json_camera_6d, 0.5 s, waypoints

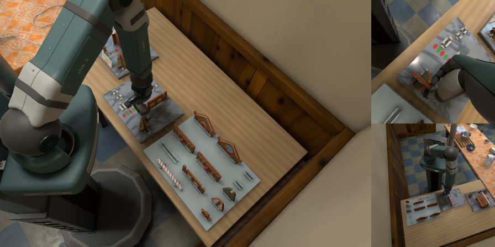R -158 -18 1029, 33 78 53, -58 -28 77, 0, tips 20 32 124, 20 49 107, 6 44 68. Base. Camera 998, 8 -45 -89
{"arm": {"position": [-0.158, -0.018, 1.029], "rotation": [-0.746, 0.557, -0.365, -0.580, -0.275, 0.767], "gripper": 0.000, "thumb": [0.020, 0.032, 0.124], "index": [0.020, 0.049, 0.107], "middle": [0.006, 0.044, 0.068]}, "base": [0.000, 0.000, 0.000]}

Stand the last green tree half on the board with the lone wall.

{"arm": {"position": [-0.158, -0.018, 1.028], "rotation": [-0.746, 0.557, -0.364, -0.580, -0.275, 0.767], "gripper": 0.007, "thumb": [0.020, 0.025, 0.125], "index": [0.019, 0.050, 0.107], "middle": [0.006, 0.044, 0.069]}, "base": [0.000, 0.000, 0.000]}
